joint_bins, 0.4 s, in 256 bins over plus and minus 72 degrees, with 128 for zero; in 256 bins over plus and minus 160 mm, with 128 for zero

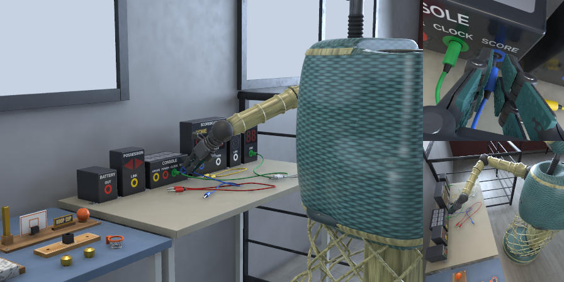R joints 94 36 66 103 38 51 83, 882 -76 67, 71 14 -69, 19 -98 0, 14. Torso joints 623. Base. Camera -850 1317 515, 74 -65 -15, -66 -75 0

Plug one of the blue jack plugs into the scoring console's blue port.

128 127 128 125 129 127 127 0 127 128 128 128
